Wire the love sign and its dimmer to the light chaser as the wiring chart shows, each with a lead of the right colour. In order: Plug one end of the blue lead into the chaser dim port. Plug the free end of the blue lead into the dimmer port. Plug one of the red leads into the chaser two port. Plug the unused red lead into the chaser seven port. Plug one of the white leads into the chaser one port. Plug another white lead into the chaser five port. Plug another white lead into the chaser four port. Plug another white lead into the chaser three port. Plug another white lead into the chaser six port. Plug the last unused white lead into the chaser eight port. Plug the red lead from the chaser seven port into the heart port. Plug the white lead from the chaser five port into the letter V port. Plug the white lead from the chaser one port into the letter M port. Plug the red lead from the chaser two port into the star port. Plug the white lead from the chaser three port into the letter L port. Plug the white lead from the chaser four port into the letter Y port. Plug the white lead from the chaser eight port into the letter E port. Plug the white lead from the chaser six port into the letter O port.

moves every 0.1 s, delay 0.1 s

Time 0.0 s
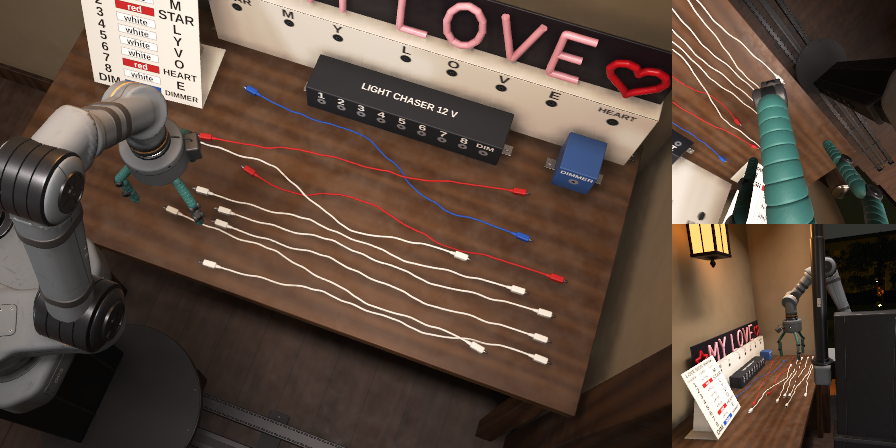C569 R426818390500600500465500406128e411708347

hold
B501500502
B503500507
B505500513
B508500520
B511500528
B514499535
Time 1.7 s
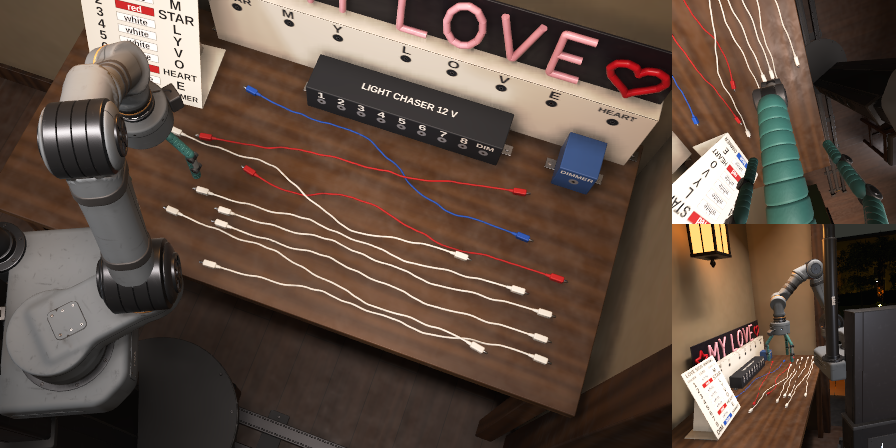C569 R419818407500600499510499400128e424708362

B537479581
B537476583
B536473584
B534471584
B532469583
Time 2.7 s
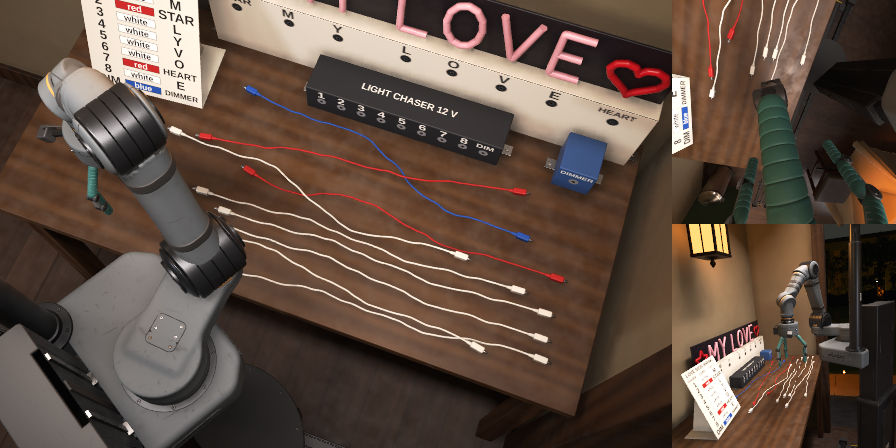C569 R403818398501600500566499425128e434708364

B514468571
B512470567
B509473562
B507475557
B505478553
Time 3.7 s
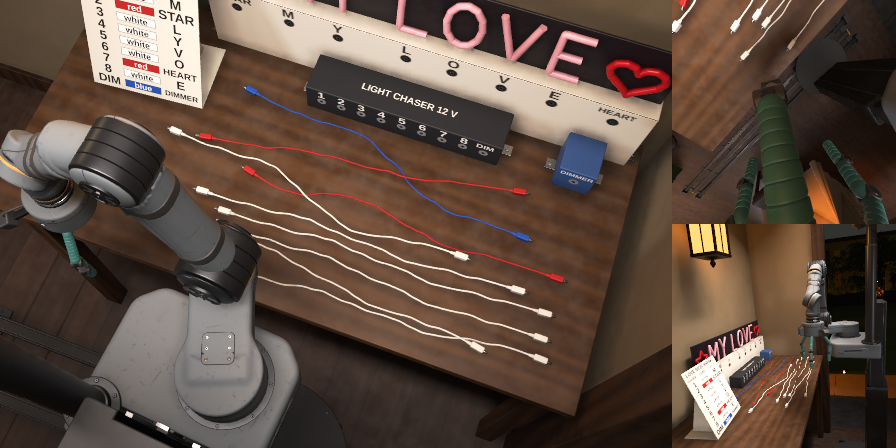C569 R392818371500600500592500460128e434708353

B500495515
B500497508
hold
hold
hold
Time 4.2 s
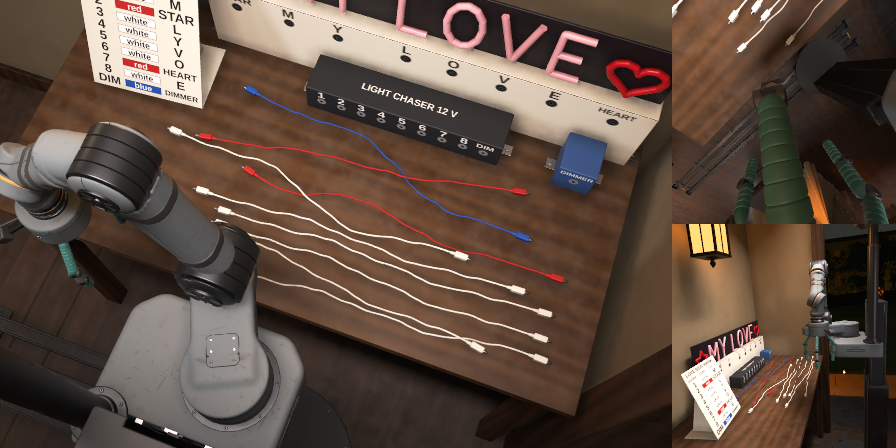C569 R391818367500600500593500464128e434708351

hold
hold
R500504500e500504500
R500511500e500511500
R500518500e500518500
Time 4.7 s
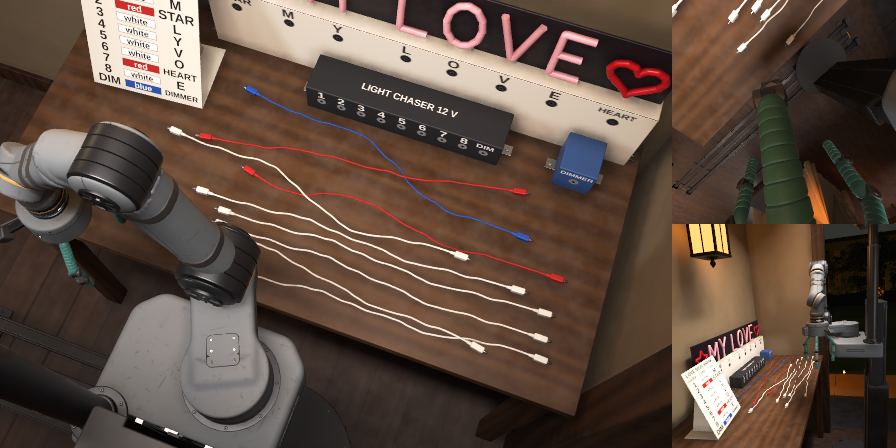C569 R391819367500600500593500464128e433709351

R500523500e499521500
R500526500e497522501
R500523500e498521501
R500520500e500520500
R500520500e500520500
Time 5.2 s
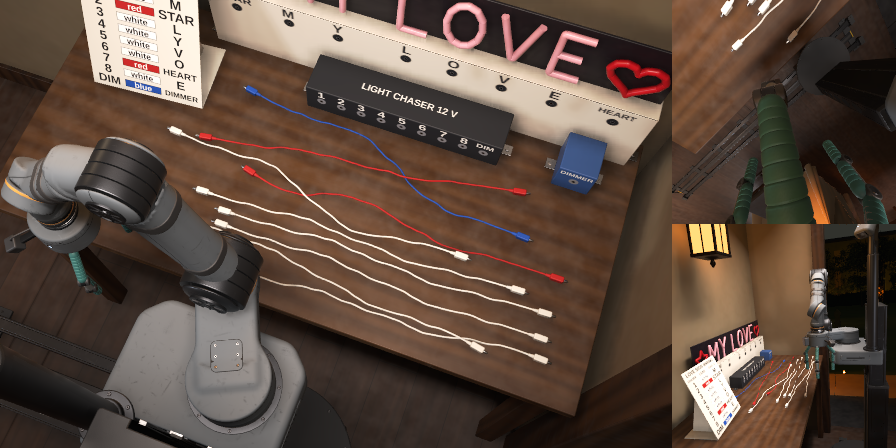C569 R391831367500600500593500464128e432720352

R500520500e500520500
R500520500e501520500
R500520500e501520500
R500520500e500520500
R500517500e502519499
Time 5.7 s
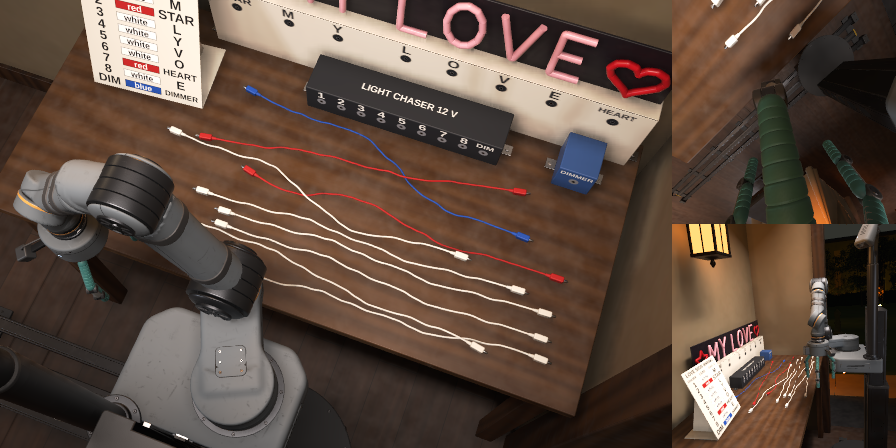C569 R391842367500600500593500464128e433731352

R500512500e504517498
hold
hold
hold
hold
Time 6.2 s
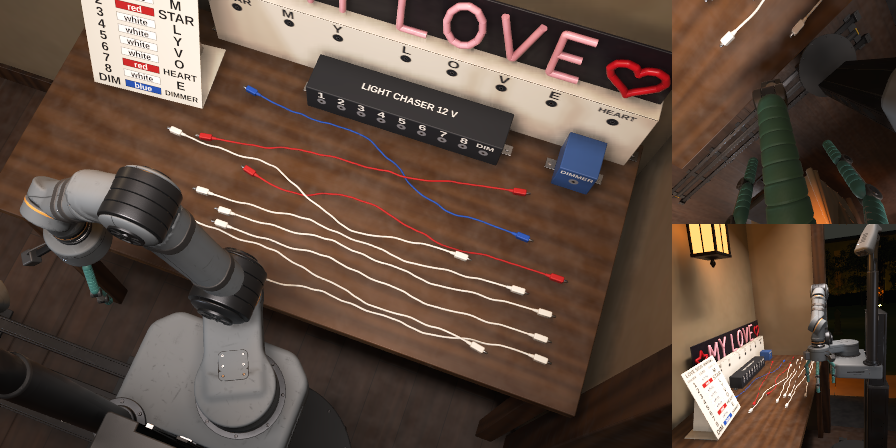C569 R390847367500600500593500464128e434737351

hold
hold
R500501503501500500500
R500503512502501501500
R500504524504503503500
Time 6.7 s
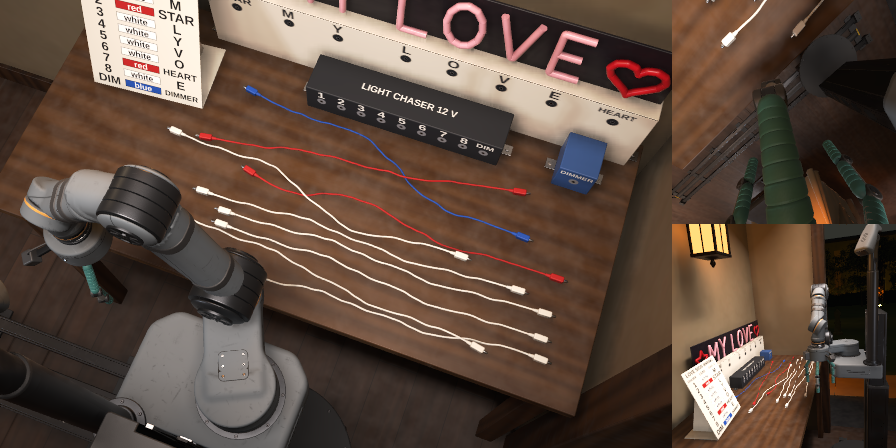C569 R390848368500600501593500464128e433737351

R501506536506504505500
R502507546508505506500e508505513
R505507556510505507500e511507516
R509507564512506509500e514507517
R514507569513506510500e517508519
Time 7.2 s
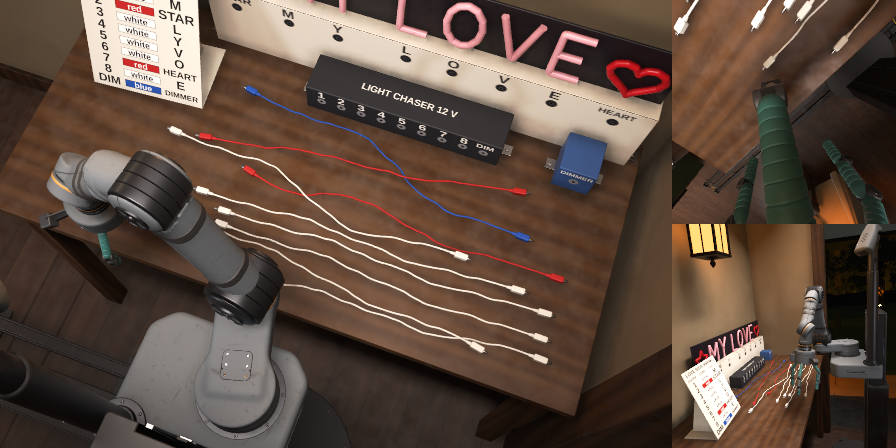C569 R392851392491598515589515458128e436739357

R519507572513506510500e520510521
R526505573513506511500e525511522
R533505572513506512500e530513523
R539504567513505513500
R544503559512504513500
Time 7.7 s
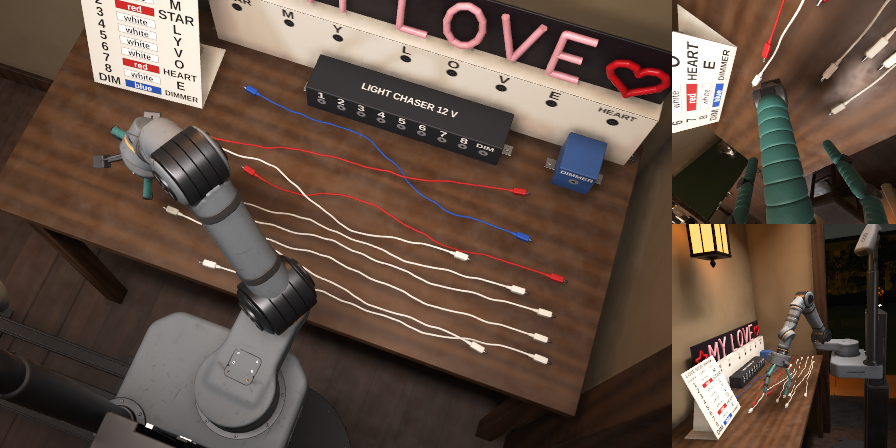C569 R406855430476589538579541454128e448745369

R548502550511503513500e544519517
R552503540510502513500e550521511
R553503528508501514500e551522508
R552504517506500514500e550520508
R549505507505499514500e550521503
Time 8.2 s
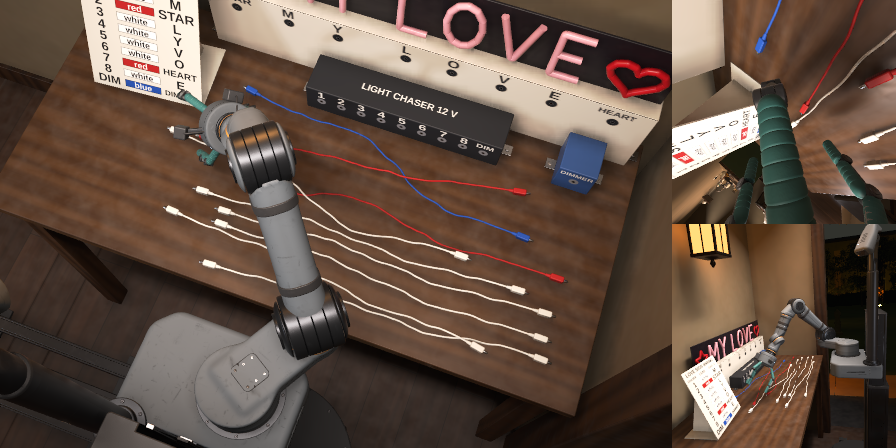C569 R433858451458573554564566460128e471755378

R547505498504499514500e549520499
R543503490503499513500e545520495
R537502485502498512500e541516492
R531502482501498511500e536515491
R526502482501498509500e531515492
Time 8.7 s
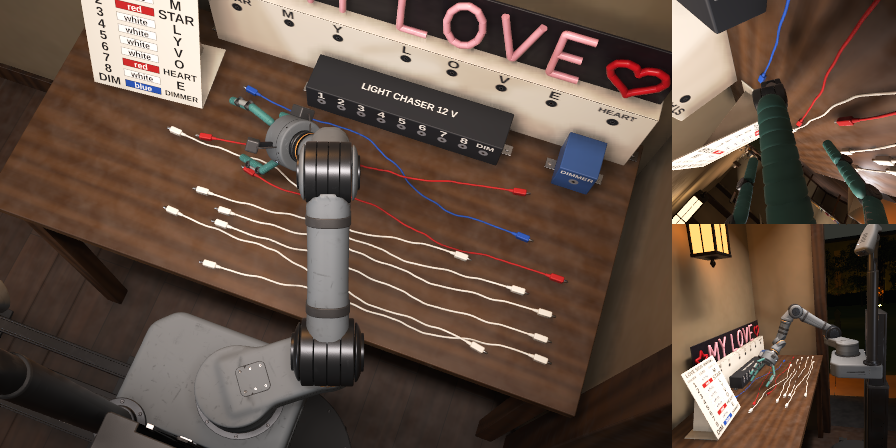C569 R456859446441558557547581466128e495765376

R521502484500498508500e525511491
R515501486500499506500e518508493
R510501491500499504500e512505494
R504499496
R501501498
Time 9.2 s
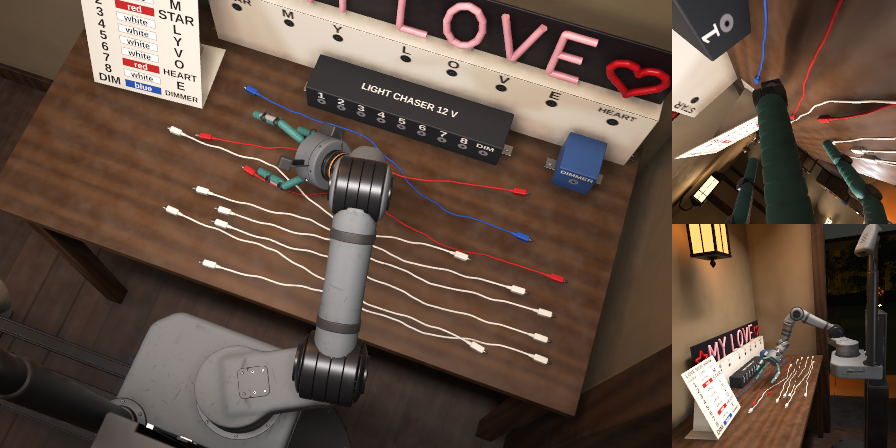C569 R464860439434550556539586468128e507770372

hold
hold
R499502505500500500460
R498503510500500500460
R498504513499500500460
R498505515500500500460
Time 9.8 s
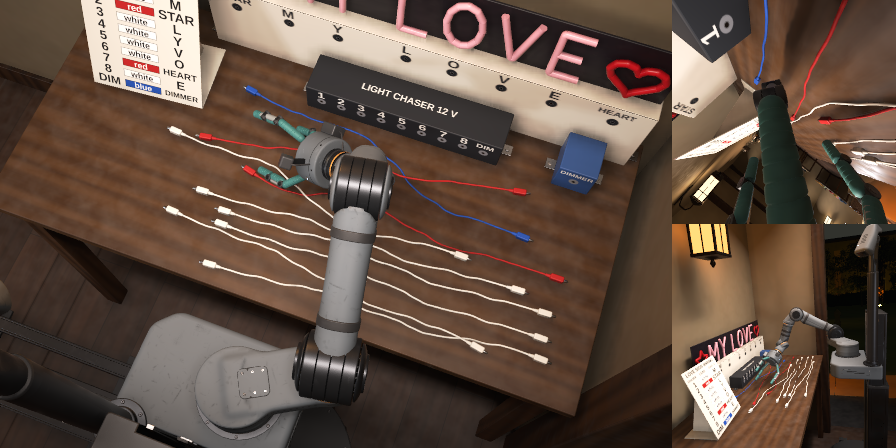C569 R464860441434550556538587468124e508771373

R497505516500500499460
R497505517500500499460
R497505519500501499460
R496506520499501500460
R496507520499500500460
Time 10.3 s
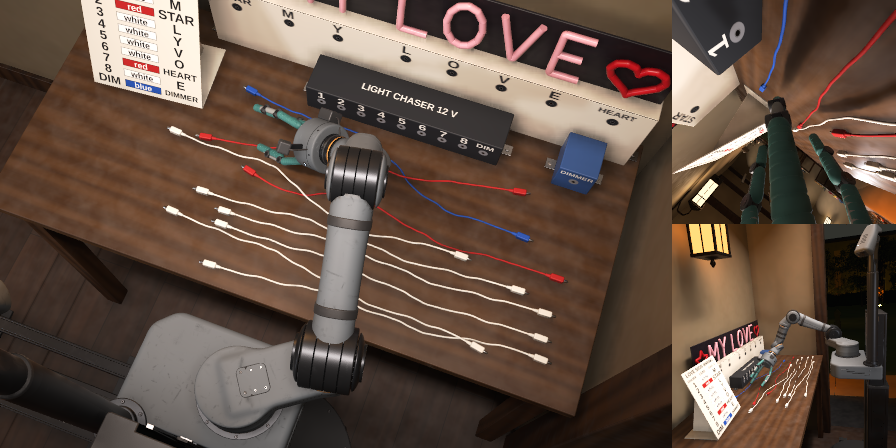C569 R463863450434551555539586467081e506775379

R497507521500500499460
R497506520500501499463
R497505519
R497505518
R497505517500500499500
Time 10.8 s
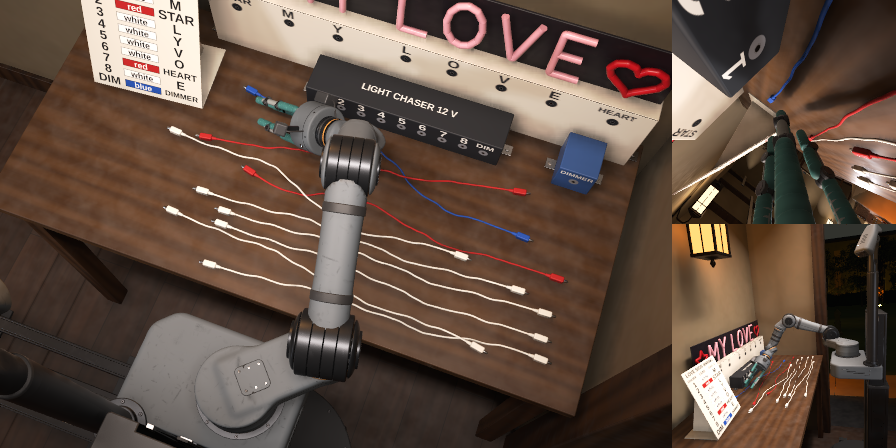C569 R461867461434552554540585466036e504781387

R498505515
R498504513
R498503511
R498503509
R499502507
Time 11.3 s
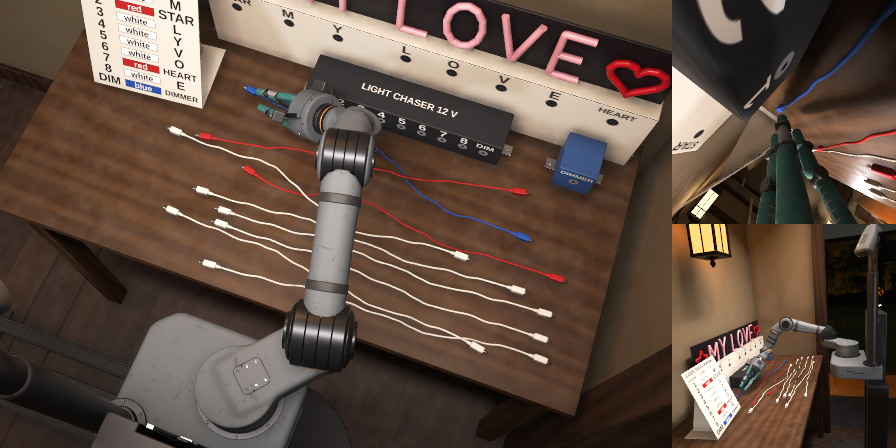C569 R460869468434553554540585466026e502785392

R499502506
R500501505
R500501503
R500500502
hold
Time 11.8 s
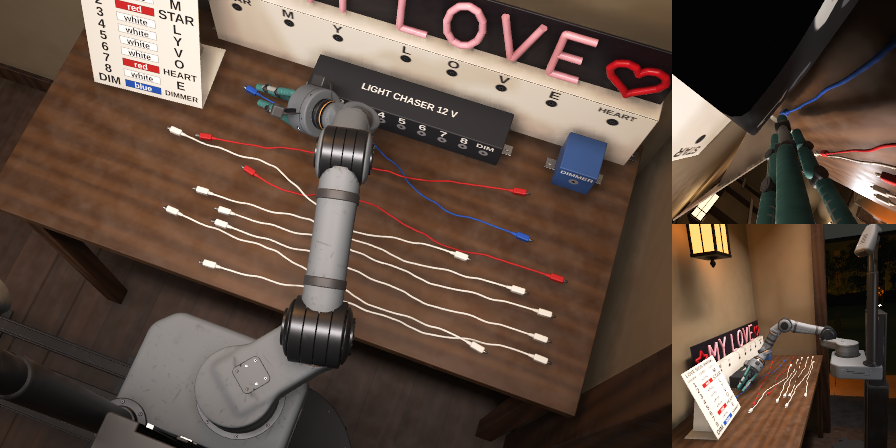C569 R459870471435553554540585466026e501787394

hold
hold
hold
R495502505
R489504510
R486507513
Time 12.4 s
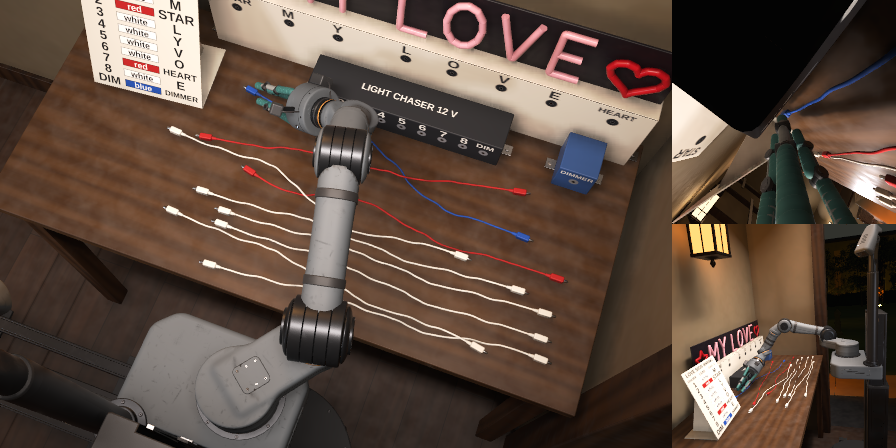C569 R458871473434553554540585466026e501787395

R487509513e490511507
R491509510500501499500e492511505
R494510506e495512502
R497508503e497507502
R499506501e499506502
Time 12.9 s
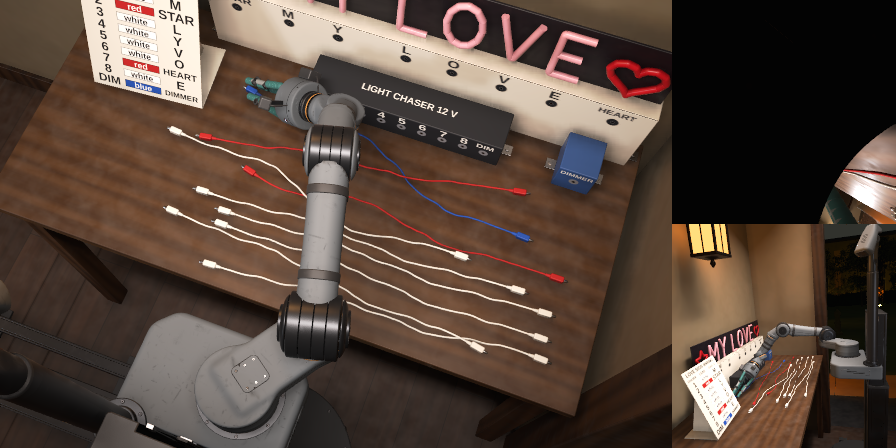C569 R453876478435553554541584466026e496793398

Re500503500
R500501500
hold
hold
R500502500500500500483
R500503499
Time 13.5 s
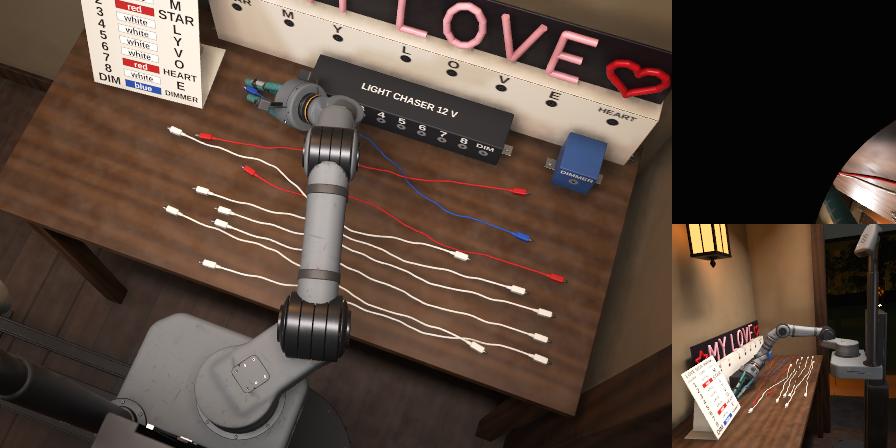C569 R453876479435553554541585466026e496794398

hold
hold
hold
R501500501
R502495500
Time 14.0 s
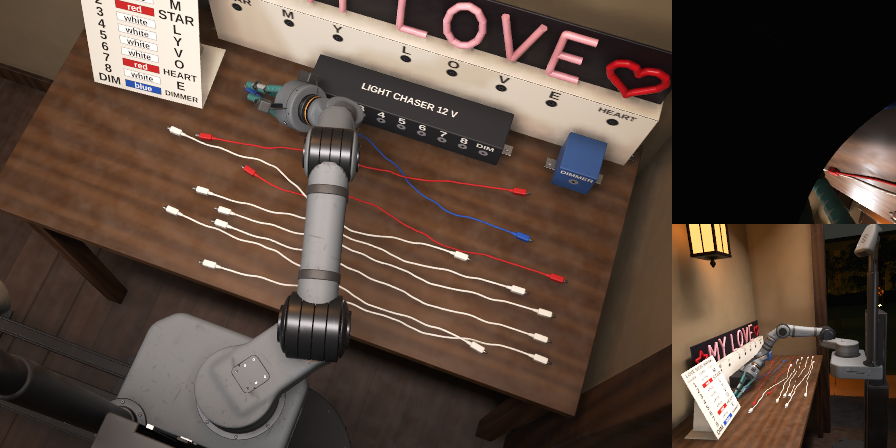C569 R452877478435553554541585466016e496795398

R504488498
R507477495500502500500
R511467493500505500500
R519462489500509500500
R527463484500512500500
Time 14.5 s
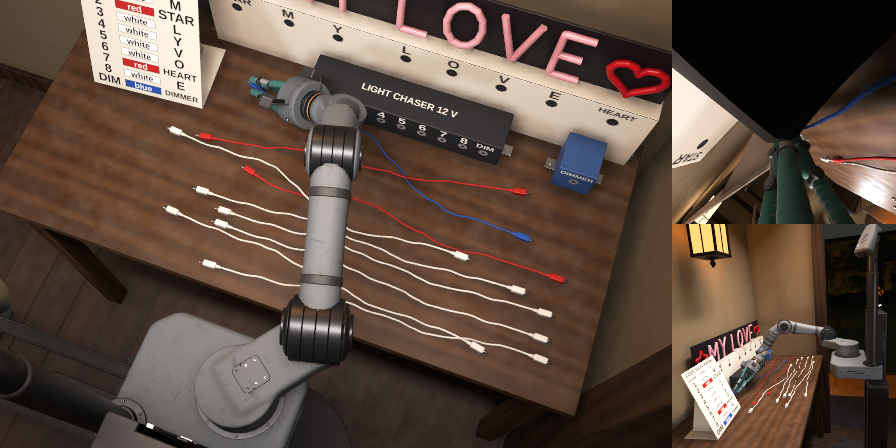C569 R456868477438553557539585464016e497786394

R536473478500514501500
R542485474500514501500
R545495473500514501500
R546501473500513500500e517493469
R546503473500513500500
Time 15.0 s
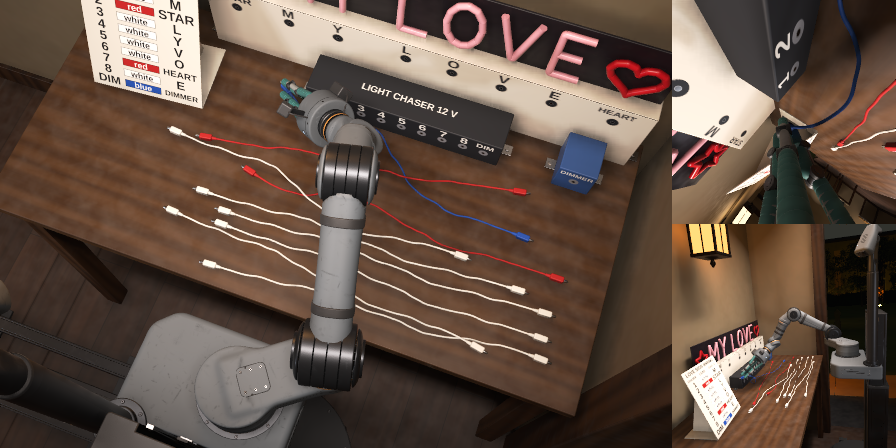C569 R476856464455553572528585456016e504770376

R547503471499514500500
R546504472499514500500
R546504472500514500500
R546503472500514500500
R546502472500514500500
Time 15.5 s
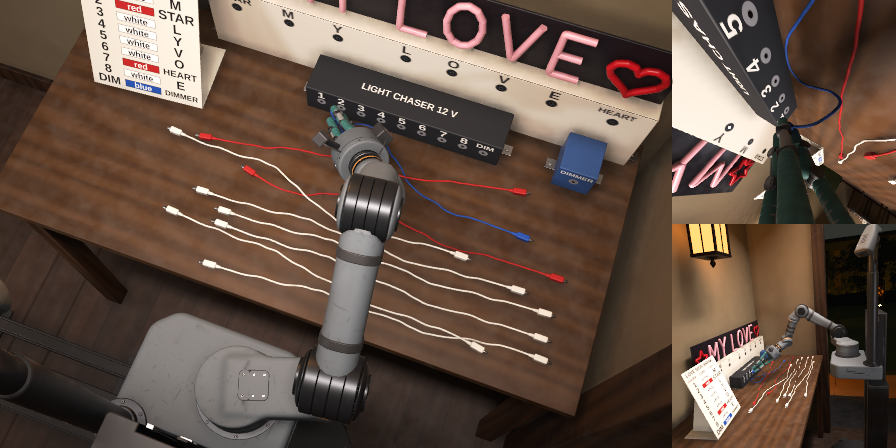C569 R501857448475553581516585450016e511767361

R547503472500515500500e511498475
R547504471500515500500
R546503471500514500500
R547503472500514500500
R547504472499514500500
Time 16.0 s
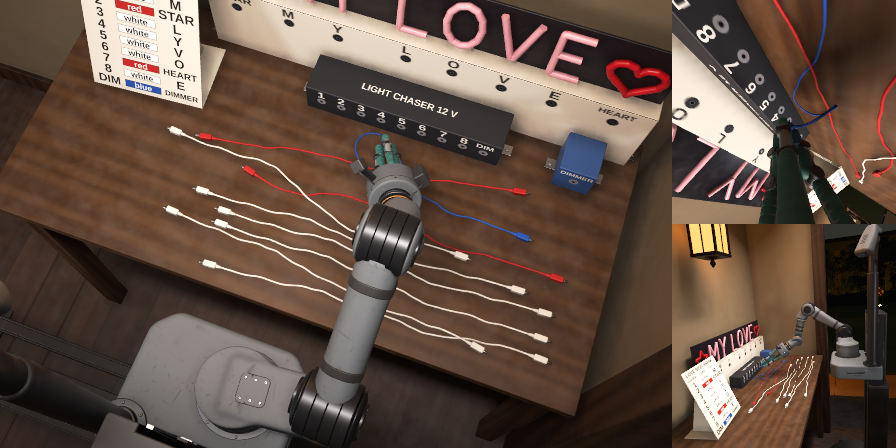C569 R526858432498552585502585448016e518765348

R547503470499515500500
R547502470500515500500
R547503472500515500500
R548506479500514500500
R549510488500514500500
